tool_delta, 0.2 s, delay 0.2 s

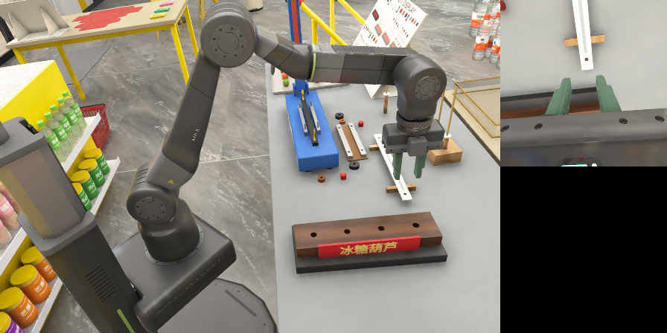R 269 569 662, 0 100 0, 100 0 -5, 34. Base. Camera 664, -9 60 79, 99 15 0

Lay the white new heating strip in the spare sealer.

R538512529500500495500
